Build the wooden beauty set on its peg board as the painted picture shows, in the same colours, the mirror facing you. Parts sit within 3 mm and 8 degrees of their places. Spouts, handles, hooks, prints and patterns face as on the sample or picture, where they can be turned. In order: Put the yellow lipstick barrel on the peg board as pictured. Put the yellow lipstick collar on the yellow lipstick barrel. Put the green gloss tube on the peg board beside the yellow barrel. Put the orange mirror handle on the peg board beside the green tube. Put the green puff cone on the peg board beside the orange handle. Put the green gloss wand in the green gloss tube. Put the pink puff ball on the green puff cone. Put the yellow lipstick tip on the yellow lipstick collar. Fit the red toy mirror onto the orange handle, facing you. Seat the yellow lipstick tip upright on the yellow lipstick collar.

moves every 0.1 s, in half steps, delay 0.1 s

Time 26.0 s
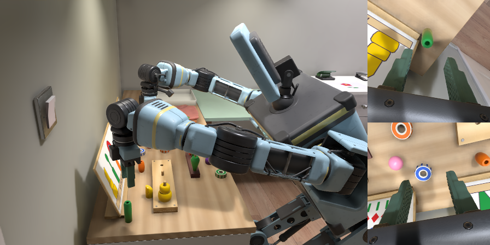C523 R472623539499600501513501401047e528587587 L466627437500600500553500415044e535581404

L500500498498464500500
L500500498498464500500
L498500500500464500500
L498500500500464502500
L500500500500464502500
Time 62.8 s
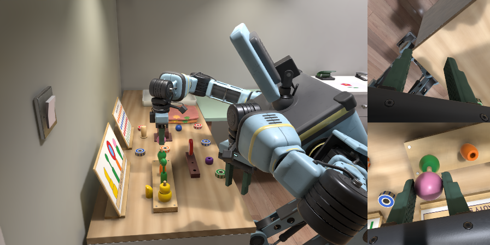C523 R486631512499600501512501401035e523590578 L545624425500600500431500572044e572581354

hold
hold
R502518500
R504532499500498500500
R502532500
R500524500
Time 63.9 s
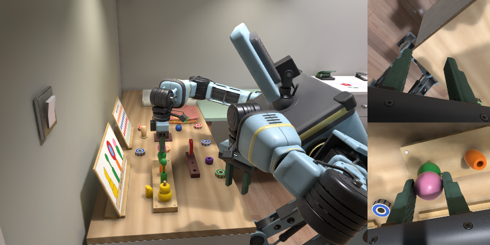C523 R486641512499600501513501401035e522595579 L545624425500600500431500572044e572581354

hold
hold
R500506500
R500508500
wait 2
R500506500500500500522
R500500500
R500476500
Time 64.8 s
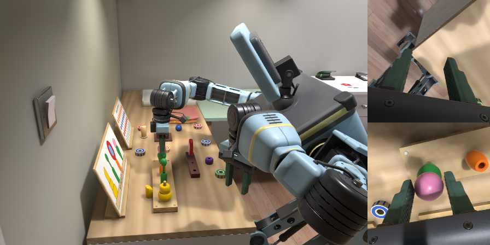C523 R486641512499600501513501401056e522595579 L545624425500600500431500572044e572581354

R500448498500500500490
R500432490
R497430476e498458472
R493450446
R487472417
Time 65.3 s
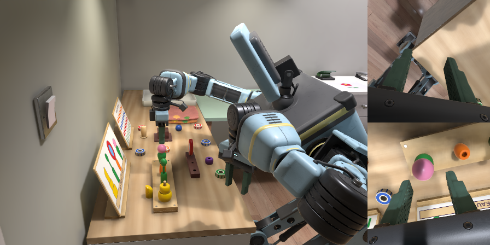C523 R485625504499600501513501401046e521587572 L545623426499600500431500572044e572581354

R486486403
R485492401
R485496401
R486504405
R488524415
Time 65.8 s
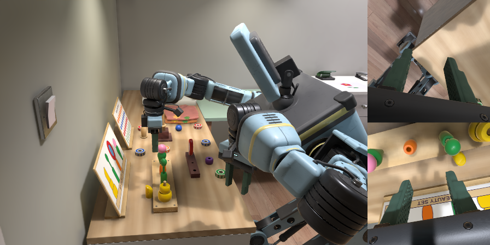C523 R481623479500600501513501401046e518585544 L545624425500600500431500572044e572581354

R491546426
R494564450
R497574474
R498568490
R499556496
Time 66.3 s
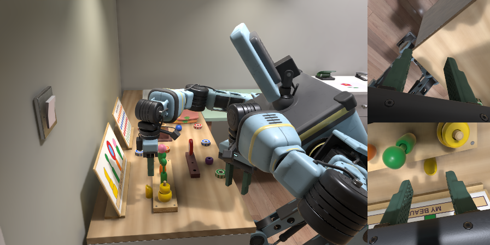C523 R480640467499600501513501401046e518594533 L545624425500600500431500572044e572581354

R500532500
hold
hold
hold
R492516500
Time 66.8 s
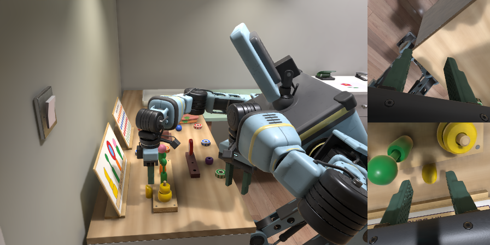C523 R480644467499600501513501401046e517596534 L545624425500600500431500572044e572581354

R485536499
R488548500
R492552500
R496550501
R500542500
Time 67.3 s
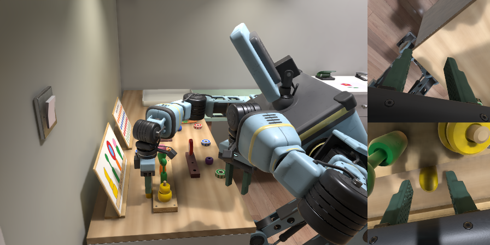C523 R477657467499600501513501401046e517602532 L545624425500600500431500572044e572581354

R500528500
R500518500
hold
hold
R500500500500500498467
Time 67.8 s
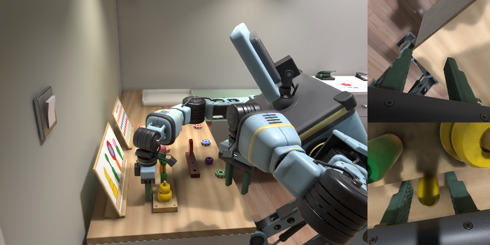C523 R477661467499600501513501401045e517605532 L545624425500600500431500572044e572581354

hold
hold
hold
hold
hold
R500480500
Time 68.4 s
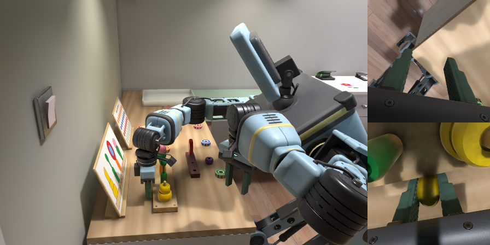C523 R477660467500600501513501401025e517605532 L545624425500600500431500572044e572581354

R500460500
R500450500
R502450500e502468498
R504448497e504464497
R507448496
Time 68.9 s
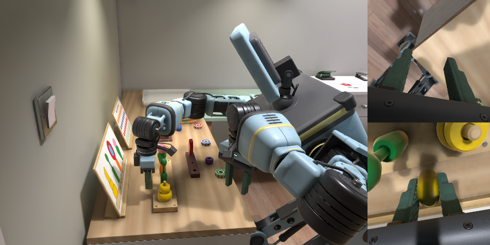C523 R477648467500600501513500401025e517597532 L545624425500600500431500572044e572581354

R513452493500502500500
R518460490500504500500
R514472491500514500500
R507486494500526500500
R505492497500534500500
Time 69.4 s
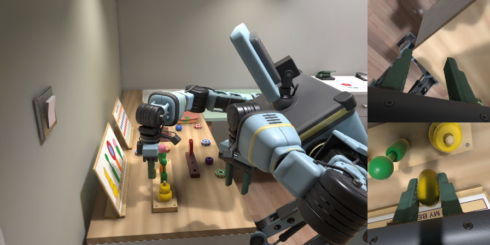C523 R481639465500600500502501400025e518592531 L545624425500600500431500572044e572581354

R507492496500536500500
R507490496500536500500
R507490494500536500500
R507492494500536500500
R507494496500534500500
